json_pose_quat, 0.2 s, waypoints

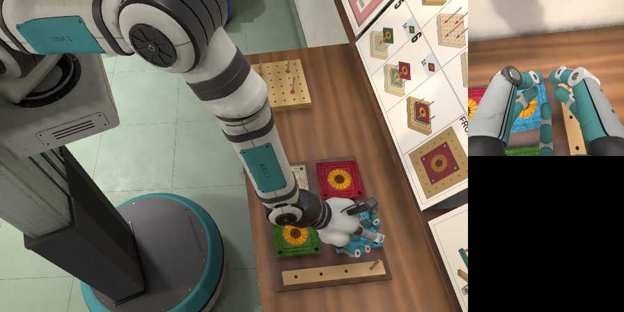R 581 -426 938, 72 -31 -62, -70 -33 -64, 37, tips 0 -20 146, 19 -6 147, 12 17 146, -23 31 147, -19 -6 147. Camera 242 -611 1755, 14 51 -85, 93 -37 -6
{"arm": {"position": [0.581, -0.426, 0.938], "rotation": [0.115, -0.701, 0.566, -0.418], "gripper": 0.037, "thumb": [0.000, -0.020, 0.146], "index": [0.019, -0.006, 0.147], "middle": [0.012, 0.017, 0.146], "ring": [-0.023, 0.031, 0.147], "little": [-0.019, -0.006, 0.147]}}

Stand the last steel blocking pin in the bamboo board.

{"arm": {"position": [0.579, -0.479, 0.938], "rotation": [0.107, -0.693, 0.576, -0.420], "thumb": [0.000, -0.019, 0.147], "ring": [-0.022, 0.031, 0.147]}}
